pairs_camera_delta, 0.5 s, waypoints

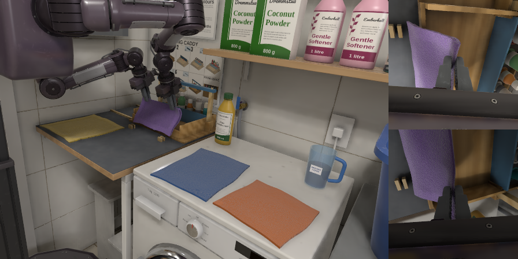R -94 -102 1205, 15 79 59, 62 -54 57, 5. L -224 -150 1302, 15 79 59, 62 -54 57, 6. Base. Camera 1321, 8 -93 -35

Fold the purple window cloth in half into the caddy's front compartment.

R: position x=+24 y=+17 z=+41 rotation rx=+1.6 ry=+0.5 rz=-1.0 grip=+2 | L: position x=+24 y=+17 z=+42 rotation rx=+1.5 ry=+0.4 rz=-0.8 grip=+2 | base forward=+0 left=+0 turn_left=+0.0
